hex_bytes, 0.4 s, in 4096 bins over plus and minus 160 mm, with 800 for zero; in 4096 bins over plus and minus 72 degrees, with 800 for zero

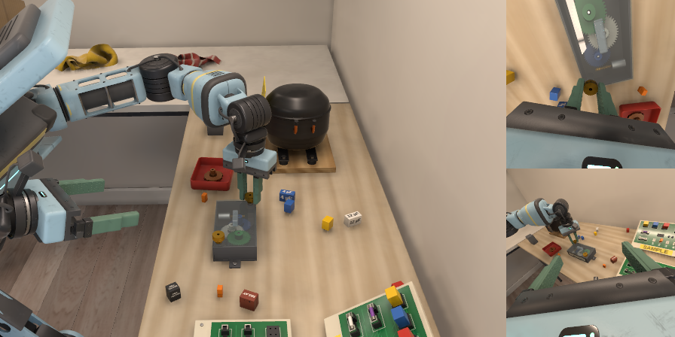R -224 463 654, 76 29 58, 62 -3 -79, 110. L -16 680 977, -1 100 0, -89 -1 47, 25. Base. Camera 742, -1 53 85, 100 1 0

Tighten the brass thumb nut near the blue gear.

8008008008008008000008008048018007F7D39D20800800800
